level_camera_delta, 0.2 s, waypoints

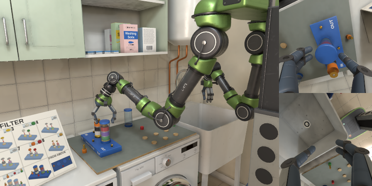R 464 356 1420, 1 100 0, 14 0 -99, 52, tips 0 -35 145, 12 34 147, -12 34 146. L -202 379 1082, 0 100 0, -98 0 -22, 68, tips 0 43 145, 12 -42 146, -12 -41 146. Base. Camera 546, -1 21 98, 100 3 0

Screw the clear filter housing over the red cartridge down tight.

R501500500501500501501t500500500i500501500m500500500 L500502500500484500491t500495500i500505500m500505500 B500500500
